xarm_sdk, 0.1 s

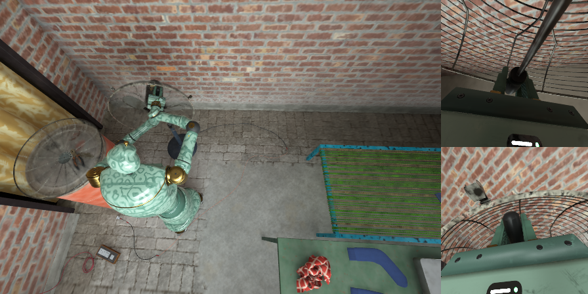R 677 -59 1289, 100 0 7, 3 -90 -43, 27. L 672 -42 1252, 78 -24 58, -5 90 44, 27. Base. Camera -259 -539 2359, 40 3 -91, -1 -100 -4
right.set_servo_cartesian([677.0, -59.4, 1288.6, -80.4, -64.0, -98.8])
right.set_gripper_position(208)
left.set_servo_cartesian([671.7, -42.2, 1252.1, 37.0, 43.3, 30.4])
left.set_gripper_position(211)
base.move(0.0, 0.0, 0.0)

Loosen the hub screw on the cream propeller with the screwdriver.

right.set_servo_cartesian([679.1, -55.7, 1283.7, -76.4, -63.7, -98.4])
right.set_gripper_position(3)
left.set_servo_cartesian([674.6, -37.5, 1248.4, 36.4, 41.8, 33.5])
left.set_gripper_position(0)
